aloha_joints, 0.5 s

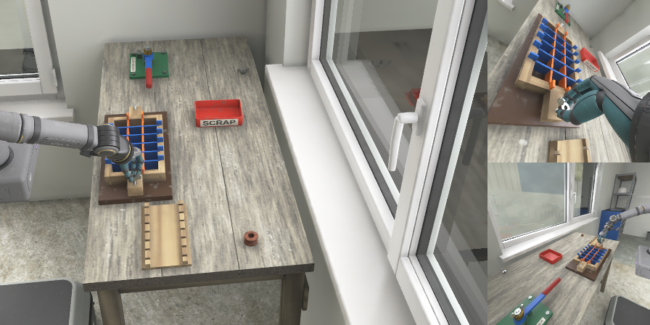R joints 83 62 72 111 -31 40 -65, 448 -71 75, 2 0 -100, 51 86 1, 12, tips 13 26 104, 20 49 105, 6 51 106. Torso joints 531. Base. Camera 545 -1471 1151, 11 79 -60, 99 -14 1
[1.450, 1.088, 1.249, 1.941, -0.547, 0.699, -1.134, 0.14, 0.013, 0.026, 0.104, 0.020, 0.049, 0.105, 0.006, 0.051, 0.106, 0.531, 0.000, 0.000, 0.000]

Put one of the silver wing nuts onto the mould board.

[1.444, 1.096, 1.235, 1.947, -0.558, 0.677, -1.138, 0.00, 0.012, 0.031, 0.104, 0.020, 0.048, 0.105, 0.005, 0.046, 0.104, 0.531, 0.000, 0.000, 0.000]
